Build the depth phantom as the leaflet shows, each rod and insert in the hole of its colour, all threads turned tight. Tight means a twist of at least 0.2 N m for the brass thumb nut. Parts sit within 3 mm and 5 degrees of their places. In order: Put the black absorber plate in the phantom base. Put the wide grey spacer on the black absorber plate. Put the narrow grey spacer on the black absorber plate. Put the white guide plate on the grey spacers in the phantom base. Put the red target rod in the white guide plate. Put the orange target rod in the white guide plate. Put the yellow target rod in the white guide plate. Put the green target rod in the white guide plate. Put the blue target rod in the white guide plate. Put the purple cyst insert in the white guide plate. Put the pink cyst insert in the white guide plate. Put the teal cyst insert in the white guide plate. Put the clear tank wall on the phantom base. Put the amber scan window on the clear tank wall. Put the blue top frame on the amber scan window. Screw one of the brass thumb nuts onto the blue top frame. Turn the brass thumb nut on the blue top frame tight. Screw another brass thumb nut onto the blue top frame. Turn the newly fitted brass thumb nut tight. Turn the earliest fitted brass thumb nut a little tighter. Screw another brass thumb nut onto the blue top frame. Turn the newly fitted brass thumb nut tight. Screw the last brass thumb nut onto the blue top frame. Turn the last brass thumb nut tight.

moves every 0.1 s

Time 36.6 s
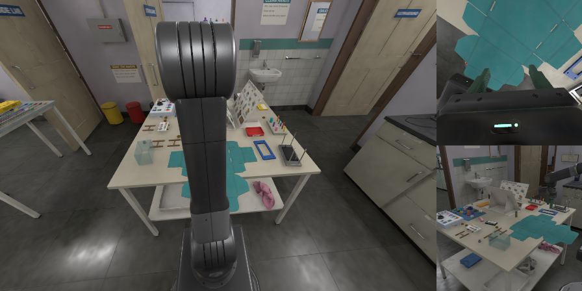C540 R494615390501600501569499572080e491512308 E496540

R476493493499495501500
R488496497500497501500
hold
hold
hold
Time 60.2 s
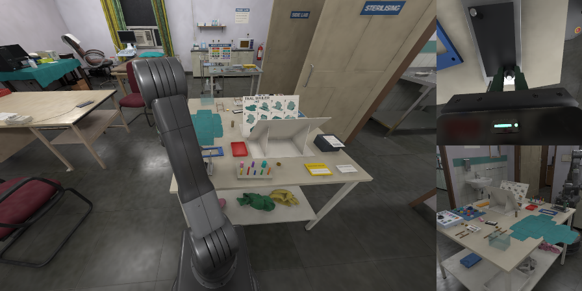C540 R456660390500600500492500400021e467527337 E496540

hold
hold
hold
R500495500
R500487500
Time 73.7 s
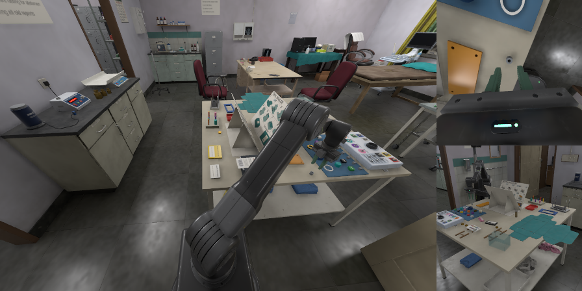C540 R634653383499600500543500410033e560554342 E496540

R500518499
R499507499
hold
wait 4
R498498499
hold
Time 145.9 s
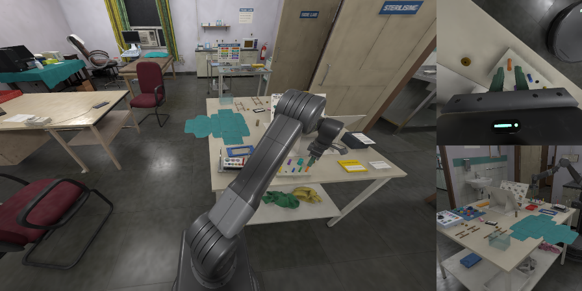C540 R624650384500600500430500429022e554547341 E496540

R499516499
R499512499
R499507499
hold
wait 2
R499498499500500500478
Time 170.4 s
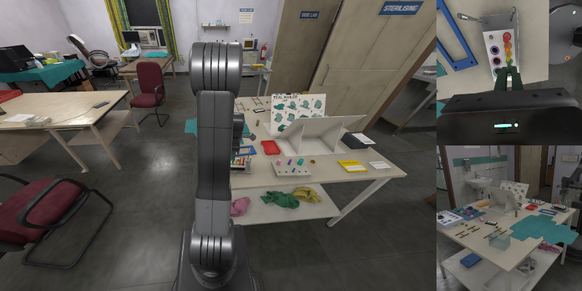C540 R520644392500600500494500400009e498519330 E496540

R501510498
R500513499
R500515499
R500515500
R500511499
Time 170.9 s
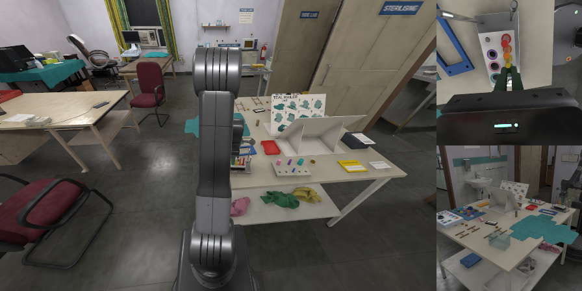C540 R520652392500600500494500400009e499522335 E496540

hold
R499500499
hold
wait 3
R501500499
hold
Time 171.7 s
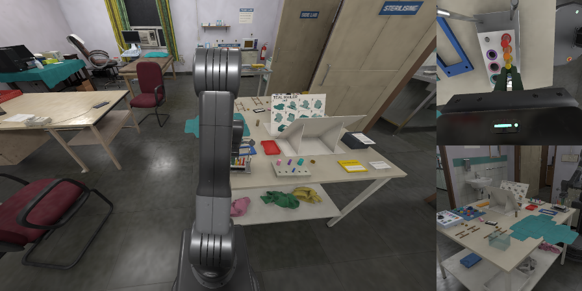C540 R520652392500600500494500400009e499522336 E496540

hold
hold
R500500499500500500514
hold
hold
hold
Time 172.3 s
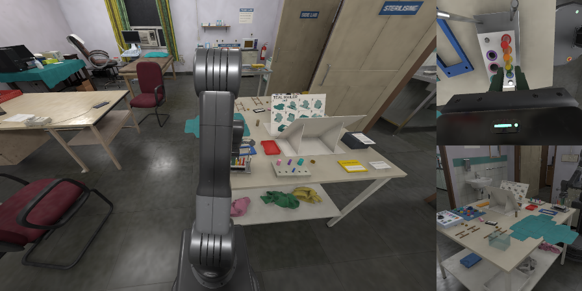C540 R520652392500600500494500400023e499522336 E496540

R500494499
R500486499
R500473499
R500459499
R508454498500502500500
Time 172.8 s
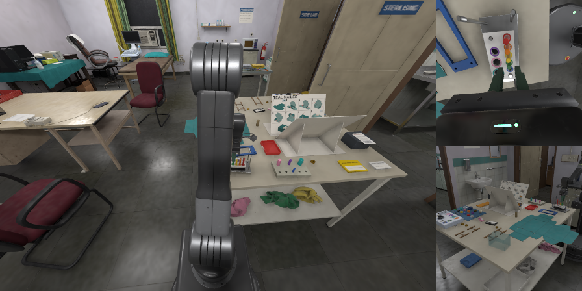C540 R520644392500600500494500400023e498519328 E496540

R523459497500505500500
R538472496500508500500
R548487495500510500500
R552497495499511500500
R554500495499511500500
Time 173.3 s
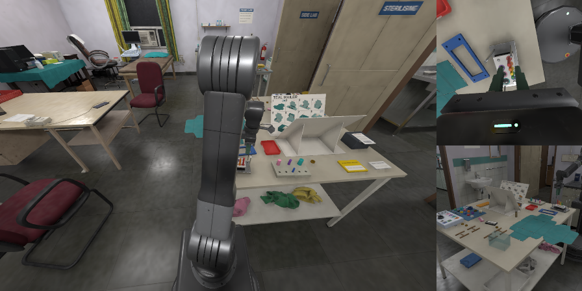C540 R538629390500600501481500402023e505517323 E496540

R554500495500511499500
R554500494500511499500
R553500494500511499500
R553499494500512499500
R553499494500512500500
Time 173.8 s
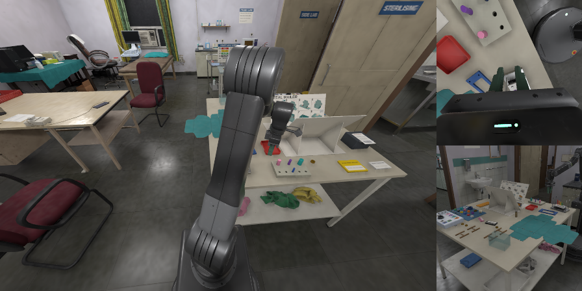C540 R566629387500600500461500408023e518521328 E496540

R553499495500511500500
R553500495500511499500
R553500494500511499500
R549506494500511499500
R543518495500510499500
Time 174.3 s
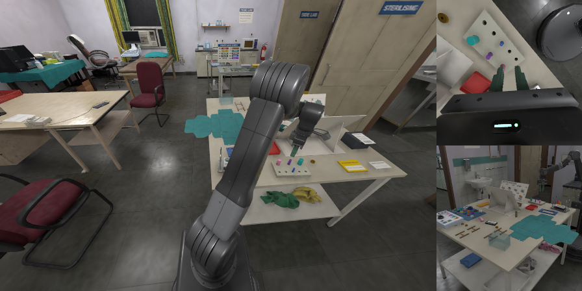C540 R598630384500600500441500419023e534529333 E496540

R530530497500507499500
R515538498
R503534499
R499523499
R499512499
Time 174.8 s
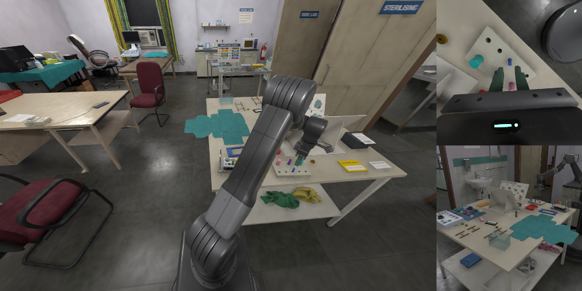C540 R606647383500600500436500423023e543537339 E496540

R499504499
hold
hold
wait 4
R498508500
R497517500
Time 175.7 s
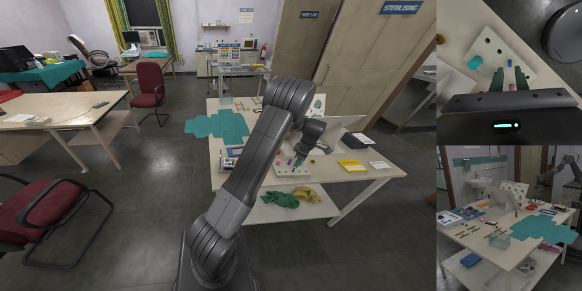C540 R606649384500600500436500423023e543538340 E496540

R497521499
R498519499
R499516499
R499513499
R499507499
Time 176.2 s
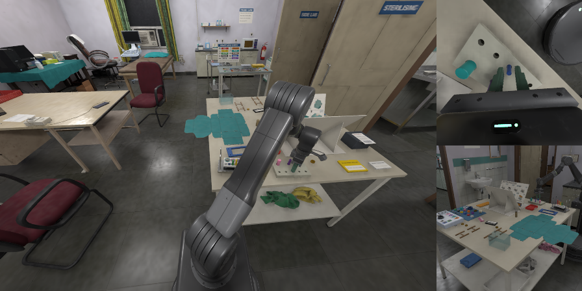C540 R605659383500600500436500423023e546542343 E496540

hold
hold
R499499499500500500478
hold
hold
hold
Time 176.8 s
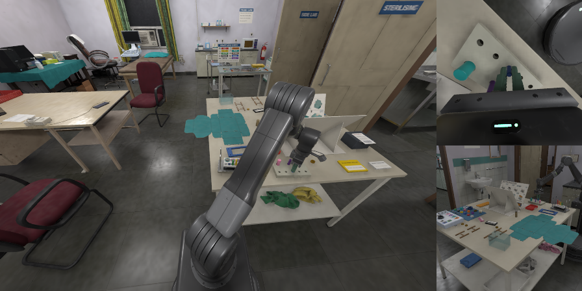C540 R605660384500600500436500423010e546542343 E496540

hold
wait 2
R499497499
R499495499
R500489499
R500481500
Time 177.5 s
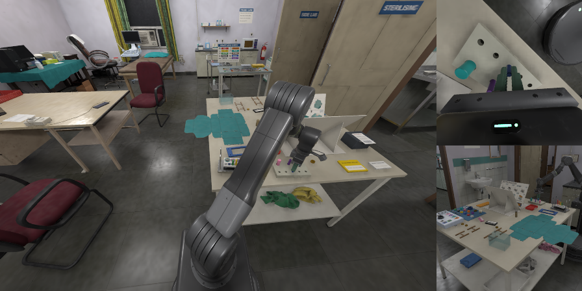C540 R605658383500600500436500423008e545541342 E496540

R499466499
R499453499
R499445499
R498445499
R490449500500498501500
